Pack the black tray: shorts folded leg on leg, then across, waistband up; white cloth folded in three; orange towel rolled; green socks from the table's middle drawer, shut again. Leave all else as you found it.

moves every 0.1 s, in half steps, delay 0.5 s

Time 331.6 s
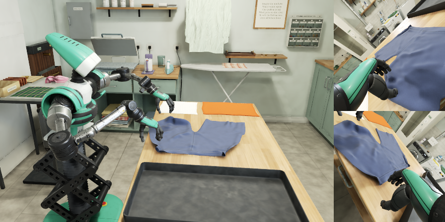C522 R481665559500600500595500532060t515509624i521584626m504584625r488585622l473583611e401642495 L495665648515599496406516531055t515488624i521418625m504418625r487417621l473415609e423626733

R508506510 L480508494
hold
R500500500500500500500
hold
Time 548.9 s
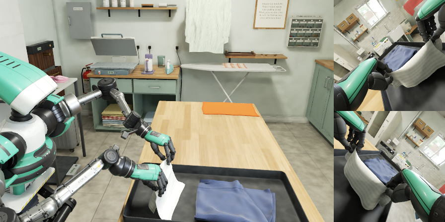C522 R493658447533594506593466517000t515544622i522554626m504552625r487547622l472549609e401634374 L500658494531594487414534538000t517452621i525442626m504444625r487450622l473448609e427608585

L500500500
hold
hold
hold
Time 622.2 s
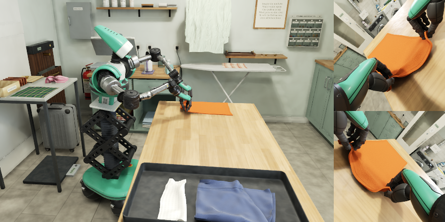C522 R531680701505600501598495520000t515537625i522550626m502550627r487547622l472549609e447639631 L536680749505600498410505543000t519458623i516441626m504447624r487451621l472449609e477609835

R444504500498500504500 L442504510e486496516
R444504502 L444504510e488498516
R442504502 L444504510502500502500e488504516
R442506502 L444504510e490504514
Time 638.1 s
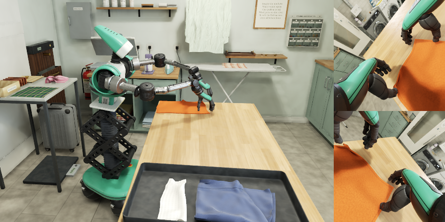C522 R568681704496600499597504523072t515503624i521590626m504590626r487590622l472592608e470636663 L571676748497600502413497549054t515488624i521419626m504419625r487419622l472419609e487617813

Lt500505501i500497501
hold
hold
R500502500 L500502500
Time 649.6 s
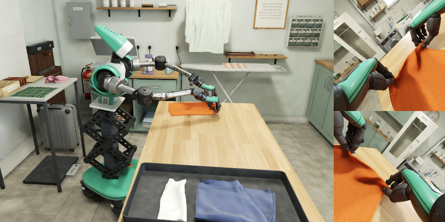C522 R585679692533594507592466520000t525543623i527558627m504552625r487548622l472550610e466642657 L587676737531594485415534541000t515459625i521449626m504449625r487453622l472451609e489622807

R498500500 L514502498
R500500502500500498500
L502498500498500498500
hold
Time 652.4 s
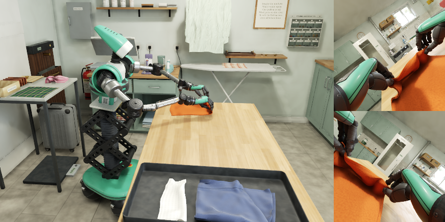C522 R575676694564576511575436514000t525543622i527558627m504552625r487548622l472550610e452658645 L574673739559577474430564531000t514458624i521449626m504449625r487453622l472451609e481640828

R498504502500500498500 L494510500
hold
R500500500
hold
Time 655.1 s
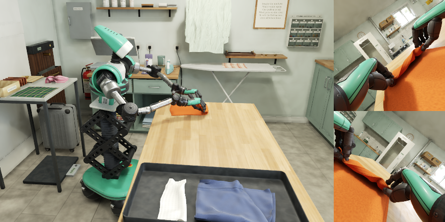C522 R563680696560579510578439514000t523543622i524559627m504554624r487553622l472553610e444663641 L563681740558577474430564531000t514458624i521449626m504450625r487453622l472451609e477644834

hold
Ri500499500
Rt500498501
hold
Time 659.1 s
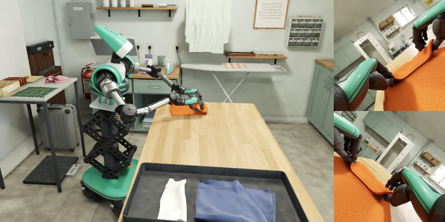C522 R558680700560579510578439514013t515531624i521559626m504559625r487559622l472561609e442665641 L563681740558577474430564531000t514458624i521449626m504450625r487453622l472451609e477644834

Rt500506500m500494500r500495500l501495500
Rt500507500r500495500l501496500
Rt501508498m500498499
Rt502522492i498488496m501493497
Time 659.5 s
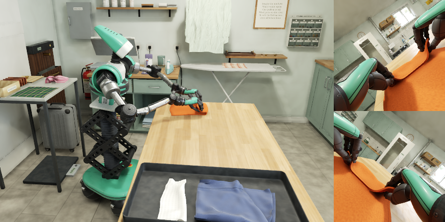C522 R558680700560579510578439514002t515536625i521552626m504553626r487553622l472555609e442665641 L563681740558577474430564531000t514458624i521449626m504450625r487453622l472451609e477644834

Rt504533485i497482492m501490494
Rt505536482i497480491m501489494
hold
hold
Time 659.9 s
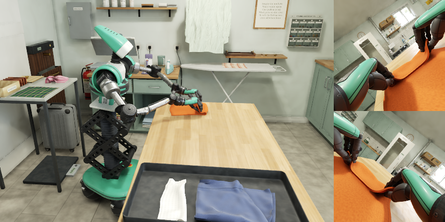C522 R558680700560579510578439514000t514537626i522551626m503550626r487547622l473549609e442665641 L563681740558577474430564531000t514458624i521449626m504450625r487453622l472451609e477644834

Ri497480491
hold
Rt506534483
hold
hold
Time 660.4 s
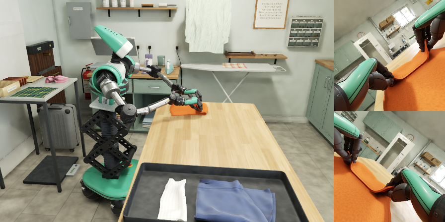C522 R558680700560579510578439514000t514540625i522550625m502547625r487547622l473549609e442665641 L563681740558577474430564531000t514458624i521449626m504450625r487453622l472451609e477644834

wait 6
R504496498 L504494500
R510492496500500502500 L508490500502500502500
R516488496 L512488500
R518486493500500502500 L514488500502500504500
R520488493500500502500e516480500 L516490500
R520490493500500502500 L516490500502500504500
R520494493498500502500 L516494500502500504500
R520498495500500504500 L516496498502500504500
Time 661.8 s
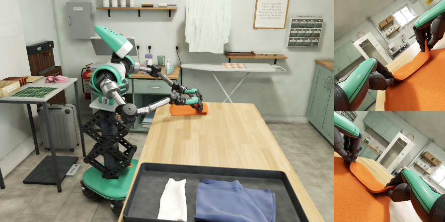C522 R560679699560580510578439514000t514540625i522550625m502547625r487547622l473549609e444663641 L564680740558578475429563532000t514458624i521449626m504450625r487453622l472451609e477643833

R520500495 L514502498
R520504495500500502500 L514502500500500502500
R520506493 L516506500500500502500
R520508495498500502500 L516508498
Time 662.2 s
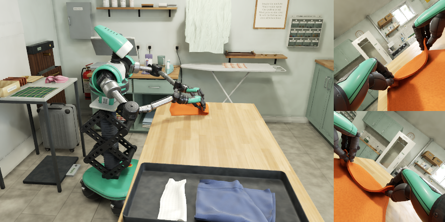C522 R564678698558581510579441514000t514540625i522550625m502547625r487547622l473549609e447660641 L567678740556579475427561532000t514458624i521449626m504450625r487453622l472451609e479641832

R514510498 L512510498502500502500
R510508498 L508508500
hold
hold
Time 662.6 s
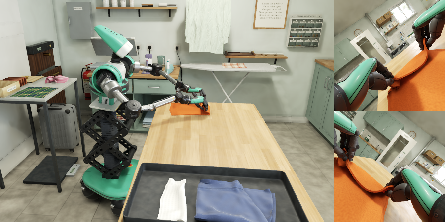C522 R568678697557582510580442514000t514540625i522550625m502547625r487547622l473549609e450659643 L570679740554581476426559533000t514458624i521449626m504450625r487453622l472451609e480640830

R500500500
hold
hold
Ri497481491r500501500 Lt505469484r500499500
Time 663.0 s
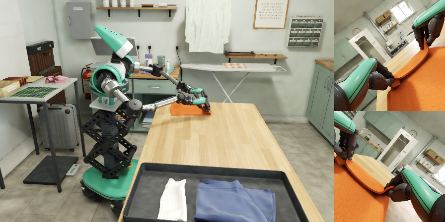C522 R571680696556582510581443514000t514540625i522550625m502547625r487547622l473549609e451658645 L572681740553581477426558533000t514458624i521449626m504450625r487453622l472451609e481641828

Rt504521491i498494497m502499498r499508501l498506501 Lt503481491i499507497m500500498r500492501l499494501
Rt502497498i499511501m500514501r499515501l498516501 Lt501505498i500491500m500486500r498480502l498482501
R500498500500500502500t501483500i500520500m501522500r499523500l499523500 Lt501519500i500481500m500481500r499474502l500475500
R498498500t501478501i500520499m501518500r500516499l501518499 L498498500500500502500t501523501i500481500m500485500r501482500l501482499
Rt501481501i499516498m503516499r501508499 Lt500520501i500485499m500489500r502493498l502492499
Rt500493500i499510498m502512499r501505500l501504499 Lt500514500i500495499m500495500r501498498l501497499
Rt500499500m502509499 Lt500511500
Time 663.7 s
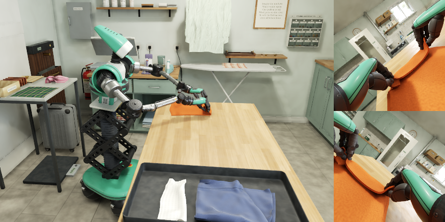C522 R571680696556582509581443514000t514541624i521552626m503549625r487551622l472552610e451658645 L572681740553581476426558533000t515458624i521447626m504448625r487449622l472448610e481641828

R500498498500500502500 L498502500t500511501r500499500
Rt500507499i499500500m500501500r501500500
Rt501513498i499495501m500497501r500499500 L498504500502500502500
R498500500t501520495i499490500m500494500 Lt499508501
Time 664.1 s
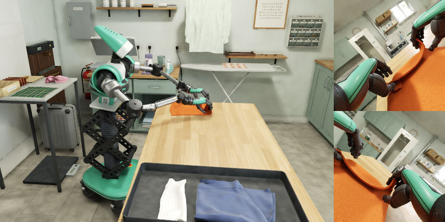C522 R570680696556583510581444514037t515521624i521574625m504572625r487569622l472573609e451658644 L572680740553582476425558533032t515475623i521428626m504429625r488428622l472427610e481640828

Rt502520494i499487499m500493499
Rt499488502i499498501m500499501r500501500
Ri499500501 Lt499508502
hold
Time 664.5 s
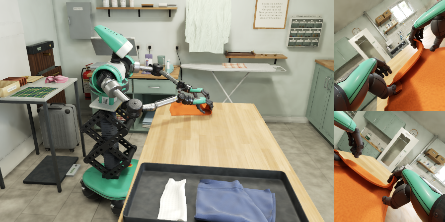C522 R570680696555583510582444514039t515524624i522579624m504577624r488572622l472574609e451658644 L572680740553582476425558533037t515479623i521427625m504427625r487427622l472425609e481640828

hold
R494500498 L492506506t499507501
R484500494500500502500 L484504508500500502500
R476496491498500504500i499498500 L476502513500500504500e493488518
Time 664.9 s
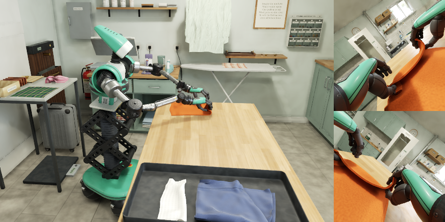C522 R570680696555583510582444514023t516534622i521573625m504571625r487572622l472574609e451658644 L572680739552582477425557534037t515479624i521427625m504427625r487427622l472425609e481639828

R472492489498500504500m501502500 L472498515502500504500
R470490487500500504500i499497499 L472496515502500504500
R470490489500500506500 L475494517504500506500t499507500
R472484489498500508500i499496499 L476488515504500508500
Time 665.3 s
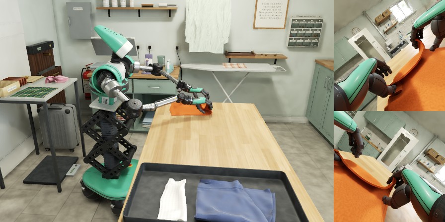C522 R569680696555583510582444514037t515521624i521574626m504572625r487573622l472574609e450658643 L571680740552582477425557534036t515478625i521427625m504427625r487427622l472425609e480639829

R474480489498500508500m501502501 L478480515504500508500t498505500
R474474489498500510500 L480476513504500508500t498503500
R478472489498500510500i498496499m501502501 L484470512504500508500t498500500
R482472489498500508500 L492470512504500508500t500495499
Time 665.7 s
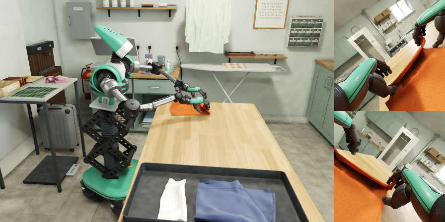C522 R563679693553585509583447514037t515521624i522574626m504572625r487573622l472574609e447656639 L566679742550584477424555534038t516481625i521427625m504427625r487427622l472425609e479636834

R488474488498500508500 L498472516502500508500t501494499
R492474484m501503501 L503472518502500508500
R493472482500500506500 L503474520502500508500
R493472480500500506500m501504501 L503474524504500506500t500499500
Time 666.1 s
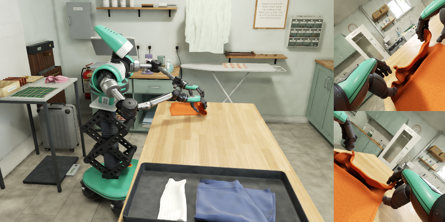C522 R558674691547588508586452515036t515521624i521573625m504572625r487573622l472574609e445652635 L561675745545587480421550535043t514485625i521427625m504427625r487427622l472425609e477632837

R493474480 L503474526504500506500t500499500
R495478482498500504500i499496499 L503478522
R498486486 L502484516500500504500e494482508
R500492494m501504501e500488494 L502492510500500502500
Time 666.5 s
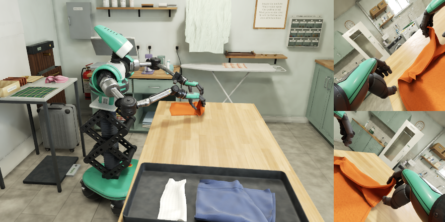C522 R555669688543590507588456515036t515521624i521573625m504571625r487573622l472574609e444649632 L561669749541589482418545536037t515480624i521427625m504427625r487427622l472425609e477627839

hold
hold
Ri498495500m501505502
hold
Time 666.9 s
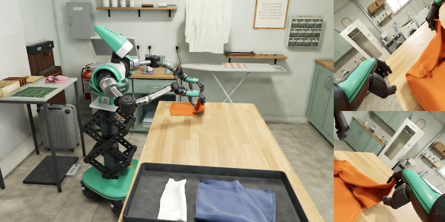C522 R554665685540591507590459516036t515521624i521573625m504571625r487573622l472574609e443646631 L561665753538591483417541537037t515479624i521427625m504427625r487427622l472425609e475623841

R502498500
R510500502500500502500m501505501
R522500503
R534504507500500502500i498494498
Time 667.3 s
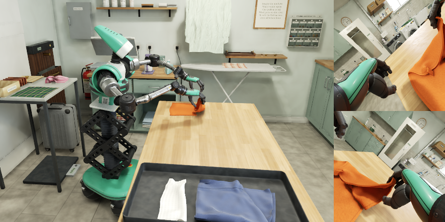C522 R554664684540591507590460516036t515521624i521573625m504572625r487573622l472574609e443645630 L561664754537591484416540537036t515479624i521427625m504427625r487427622l472425609e475623841

R542506509500500502500
R544508509500500504500m501505500
R542510507
R540512507498500502500
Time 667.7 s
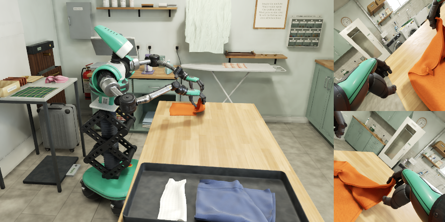C522 R556664684539592507590460516037t515521624i521573626m504572626r487573622l472574609e445645632 L561664754537591484416540537036t515479624i521427625m504427625r487427622l472425609e475623841

R540516507498500502500i499494499
R542518505498500502500
R540522503500500502500m501506502
R538526503500500502500i498493499
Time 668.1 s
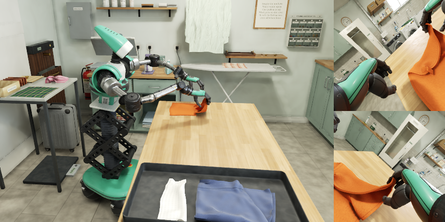C522 R565666686537593507591463516036t515521624i521573625m504572625r487573622l472574609e452645638 L561665754537591484416540537036t515479624i521427625m504427625r487427622l472425609e475623841

R536528503498500502500
R532530503
R526530503m501506501
R518528501
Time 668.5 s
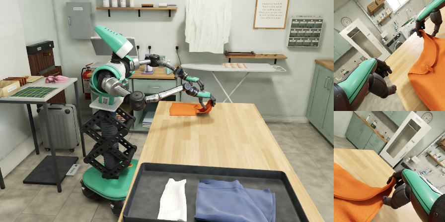C522 R573670687535594506592465516036t515521624i521573625m504572625r487573622l472574609e458645645 L561665754537591484416540537036t515479624i521427625m504427625r487427622l472425609e475623841

R512520502m501507501
R506510500
hold
hold
